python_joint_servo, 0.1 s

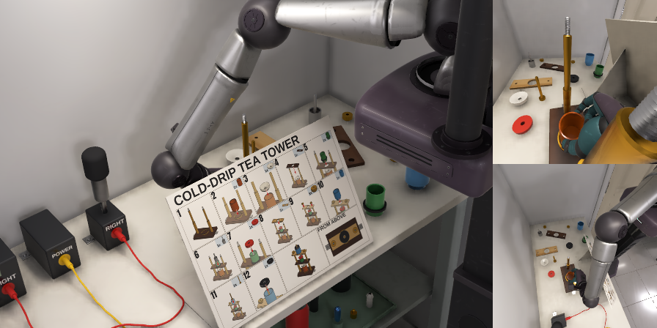R joints -21 99 29 56 108 -81 31, 510 152 87, 43 -30 -85, -58 -81 0, 33, tips 15 14 125, 15 79 125, 6 45 63, -10 43 56, -22 42 51. Torso joints 936. Base. Camera -546 1045 1170, 60 -54 -59, -70 -71 -5
arm.servo_j([-0.372, 1.727, 0.507, 0.975, 1.879, -1.416, 0.537])
arm.gripper.move(0.033)
arm.move_thumb(0.015, 0.014, 0.125)
arm.move_index(0.015, 0.079, 0.125)
arm.move_middle(0.006, 0.045, 0.063)
arm.move_ring(-0.010, 0.043, 0.056)
arm.move_little(-0.022, 0.042, 0.051)
torso.move(0.936)
base.move(0.000, 0.000, 0.000)

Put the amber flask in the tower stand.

arm.servo_j([-0.372, 1.731, 0.507, 0.970, 1.878, -1.414, 0.533])
arm.gripper.move(0.017)
arm.move_thumb(0.016, 0.032, 0.122)
arm.move_index(0.017, 0.060, 0.122)
arm.move_ring(-0.010, 0.044, 0.056)
arm.move_little(-0.021, 0.041, 0.051)
